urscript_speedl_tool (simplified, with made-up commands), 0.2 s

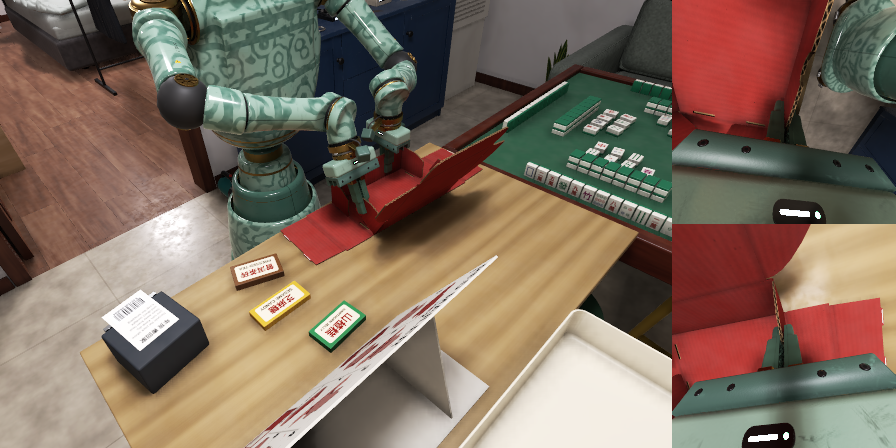R 31 600 756, 25 92 -30, -78 1 -63, 3. L 99 630 958, 0 100 1, -63 -1 78, 3. Base. Camera 1442, -3 65 76, 100 5 0

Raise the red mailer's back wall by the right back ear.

right: speedl(in_tool([-0.047, 0.001, 0.056, 0.01, -0.15, 0.01]), a=5)
right: rq_move(254)
left: speedl(in_tool([0.000, 0.000, 0.000, 0.00, 0.00, 0.00]), a=5)
left: rq_move(255)
set_base([0.000, 0.000, 0.00])
